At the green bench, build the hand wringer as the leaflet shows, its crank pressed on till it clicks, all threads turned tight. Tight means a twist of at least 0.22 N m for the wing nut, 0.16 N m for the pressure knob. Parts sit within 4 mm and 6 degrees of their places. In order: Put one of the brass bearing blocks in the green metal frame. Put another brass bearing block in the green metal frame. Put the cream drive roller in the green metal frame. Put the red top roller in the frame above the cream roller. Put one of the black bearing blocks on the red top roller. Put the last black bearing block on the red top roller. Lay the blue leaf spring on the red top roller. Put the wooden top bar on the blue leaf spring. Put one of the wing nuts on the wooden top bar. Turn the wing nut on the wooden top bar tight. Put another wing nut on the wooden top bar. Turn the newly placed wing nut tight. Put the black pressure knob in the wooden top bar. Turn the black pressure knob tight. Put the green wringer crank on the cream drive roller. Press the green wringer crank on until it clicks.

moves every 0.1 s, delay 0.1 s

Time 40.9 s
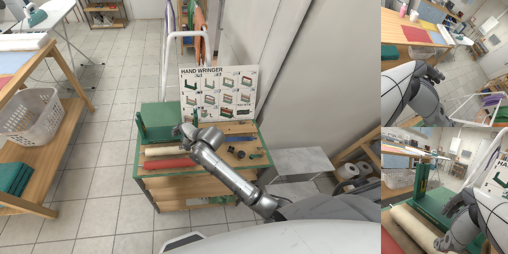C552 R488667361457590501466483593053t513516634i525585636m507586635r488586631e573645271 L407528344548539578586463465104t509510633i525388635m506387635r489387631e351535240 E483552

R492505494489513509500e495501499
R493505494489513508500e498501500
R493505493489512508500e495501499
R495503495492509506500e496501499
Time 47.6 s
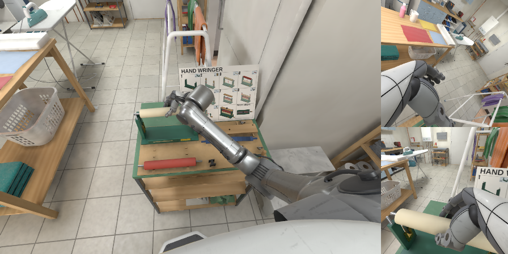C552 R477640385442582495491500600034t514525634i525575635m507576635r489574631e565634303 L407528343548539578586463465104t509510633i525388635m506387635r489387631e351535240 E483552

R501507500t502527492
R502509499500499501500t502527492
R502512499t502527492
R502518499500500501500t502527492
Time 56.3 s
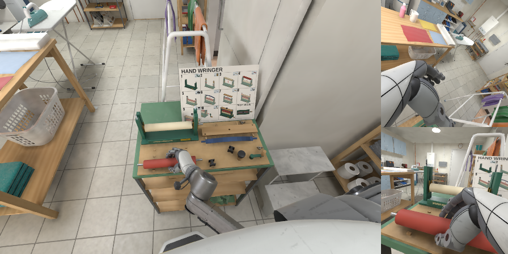C551 R480674340441577523492466594034t514524634i525574635m507576635r489574631e574646243 L407528344548539578586463465104t509510633i525388635m506387635r489387631e351535241 E483552

R501450509t502529491i498486496m500492497r500497499e515500532
R501447513t502532490i498484495m499491497e510499536
R500446515t502533489r500496499e504499539
R499446515t502533489e500498541
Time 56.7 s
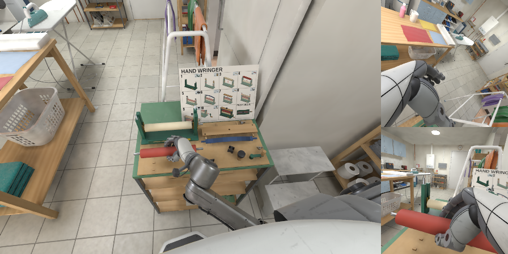C552 R480656344441577523492466594034t514525634i525574635m506575635r488573631e578646253 L407528344548539578586463465104t509510633i525388635m506387635r489387631e351535240 E483552

R499446516t502532489m500491497e497497543
R500449518t502531490e494496543
R500454521t501530490e492495544
R499465529t501529491i499485496r500497499e491492545
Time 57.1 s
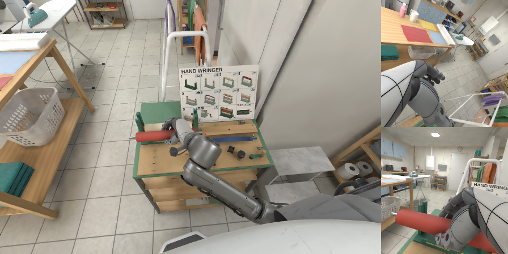C552 R479636352441577523492466594033t514525634i525574635m506575635r488573631e577645269 L407529344548539578586463465104t509510633i525388635m506387635r489387631e351535240 E483552

R498477538t501528491i499486496m500492497e492490544
R498491546t501527492e494489540
R498501549t501527492i498487496e495489535
R499510547t500526493m500492498e495490528
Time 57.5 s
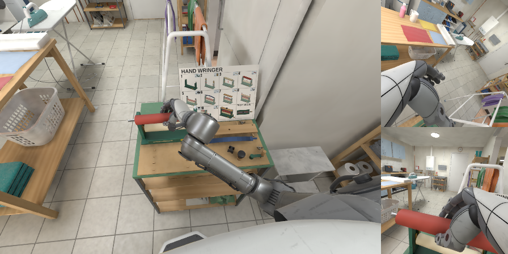C552 R477629368441577522491466594034t514525634i525574635m506575635r488573631e574641286 L407529344548539578586463466104t509510633i525388635m506387635r489387631e351535240 E483552

R499515540t500526493i499487497r501498500e495492520
R500518529t500527492e496496511
R501518518t500527492
R502515508t500525493i499488497r500497499
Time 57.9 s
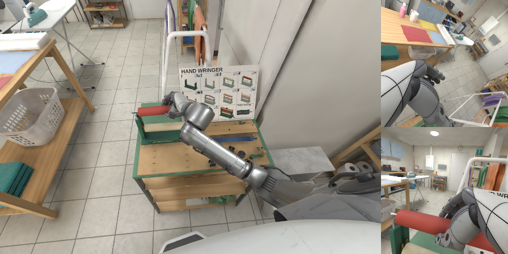C552 R476635383441577522491466594034t514525634i525574635m506575636r489574631e573637295 L407529343548539578586463465104t509510633i525388635m506387635r489387631e351535240 E483552

R502509501t500525493m500493497
R502504498t500524493
Rt500524494i498489497
Rt500524493m500493498
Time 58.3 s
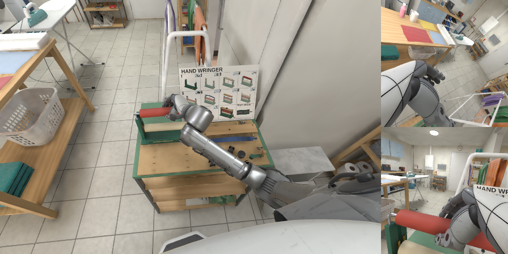C552 R476639384441577523491466594034t514525634i525574635m506576635r489574631e572638294 L407528343548539578586463465104t509510633i525388635m506387635r489387631e351535240 E483552

Rt500526493i499488497
Rt500527492i499487496
R502499499500500501500t500527492m500492497
R502500499t500527492
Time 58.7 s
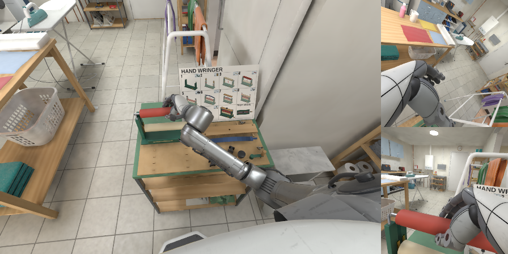C552 R476640384441577523492466594034t514525634i525574635m506575635r489574631e572638294 L407528344548539578586463465104t509510633i525388635m506387635r489387631e351535240 E483552

R502502500500499502500t500527492
R501504500500499503500t500528491i499487496
R502506500500499503500t500529491i499486496
R502507499t500529491
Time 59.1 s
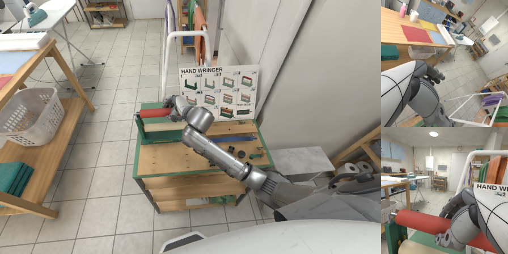C552 R476642385438575522492466594034t514525634i525574635m506575635r489574631e572638293 L407528344548539578586463465104t509510633i525388635m506387635r489387631e351535240 E483552

R502510499t500530490
R501514499t500529490
R501519499t500529491
R502522499t500529491
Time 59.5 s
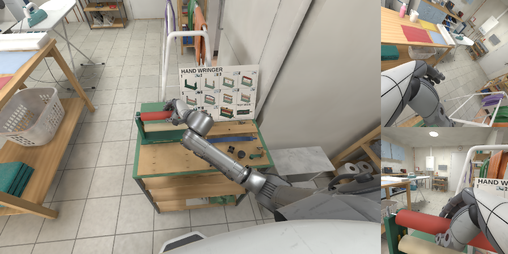C552 R476648385437575522492466594033t514525634i525574635m507575635r489574631e571640290 L407528344548539578586463465104t509510633i525388635m506387635r489387631e351535240 E483552

R502522499t500529491
R502517499500500501500t500529491
R502511499t500529491
R502505499t500529491
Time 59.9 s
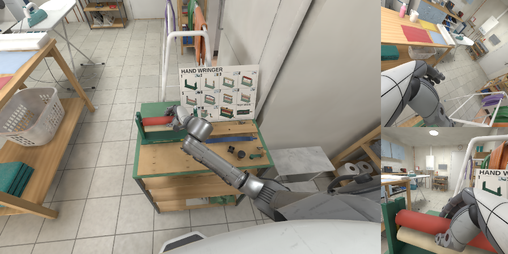C552 R476656385437575522492466594034t514525634i525574635m507575635r489574631e570641287 L407528344548539578586463465104t509510633i525388635m506387635r489387631e351535240 E483552

Rt500528491
Rt500528491
Rt499528492
Rt499528491
R501499499t499522494i499490497m500494498
Rt500507498i499497499m500498499r500499500
Rt500499500i500501500m500501500r500501500
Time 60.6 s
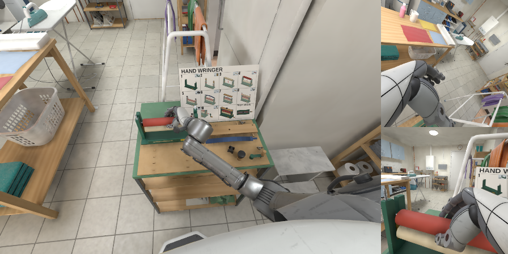C552 R476657385437575522492466594034t514525634i525574635m507575635r489574631e569642286 L407528344548539578586463465104t509510633i525388635m506387635r489387631e351535240 E483552

hold
Ri500501500m500501500r500501500
Rt500501500i500501500m500501500r500502500
Rt500498500i500503500m500503500r500503500
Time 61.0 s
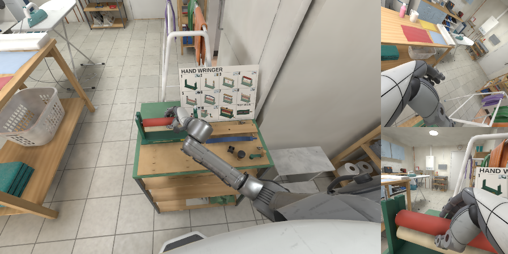C552 R476657385437574522492466594038t514522634i525575635m507577635r489575631e569642286 L407528344548539578586463465104t509510633i525388635m506387635r489387631e351535240 E483552

Rt499494500i500506500m500506500r500508500
Rt499493500i500508500m500507500r500509500
Rt499496500
Rt500499500
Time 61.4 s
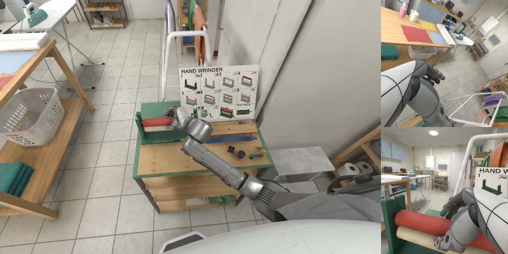C552 R476657385437574522492466594048t513518634i525582635m507583635r489582631e569642286 L407528344548539578586463465104t509510633i525388635m506387635r489387631e351535240 E483552

hold
R501498499
R503494497
R506488495e509497505
R509481493
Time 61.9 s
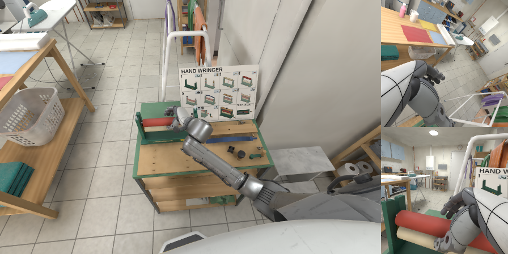C552 R476656384437574522492466594052t513516634i525585635m507585635r489585631e570642286 L407528344548539578586463465104t509510633i525388635m506387635r489387631e351535240 E483552

R511475492
R510478492
R508484494
R504491497
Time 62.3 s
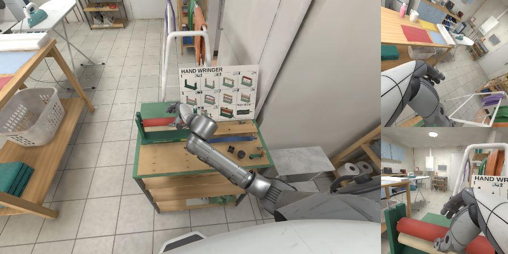C552 R480648382437574522492465594052t513517634i525585635m507585635r489585631e575640287 L407528344548539578586463465104t509510633i525388635m506387635r489387631e351535240 E483552

hold
R501499499
hold
R501499499
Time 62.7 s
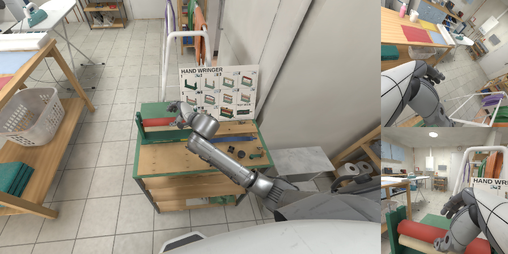C552 R481646381437575522492466594052t513517634i525585635m507585635r489585631e577640287 L407529344548539578586463465104t509510633i525388635m506387635r489387631e351535240 E483552

hold
R503499498500500499500t501504500i500497500m500496500r500497500
R506499495500500496500t500505500i499498500m500499500r500495500
R510498491499501491500t502520497i499490499m500495499
R514498486499502487500t500502500i500498500m500498500r500499500
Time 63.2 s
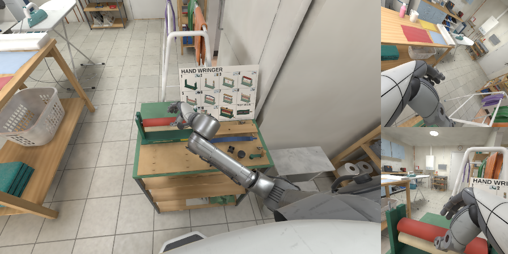C552 R483646379442578522490467594042t514524634i524581635m507582635r489581631e578640288 L407528344548539578586463465104t509510633i525388635m506387635r489387631e351535240 E483552

R518497482499502484500t500505499i500497500m500497500r500499500
R520498479498502481500t499492501i500502500
R521497479498502480500i500501500e509493512
R521498479498502480500e507493513
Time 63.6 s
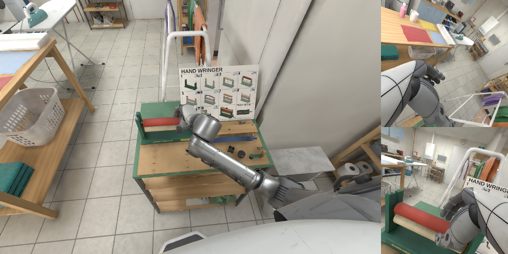C552 R490646373460589522486471595038t514525634i524579635m507580635r489580631e581639289 L407528344548539578586463465104t509510633i525388635m506387635r489387631e351535240 E483552

R521498480498502480500
R521498479497502480500
R521499479497502479500
R521499479498502479500
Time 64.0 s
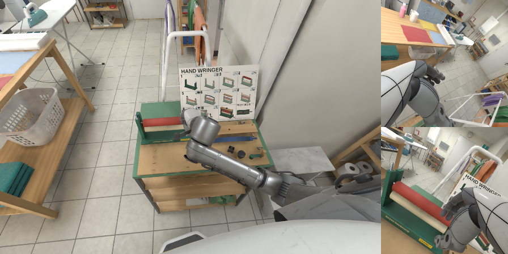C552 R499646364487597520482478596042t514522634i525580635m507579635r489580631e583637292 L407528344548539578586463465104t509510633i525388635m506387635r489387631e351535240 E483552

R520499479498502479500
R521501479497503479500
R520507479497503480500
R520516479498502480500e499499503
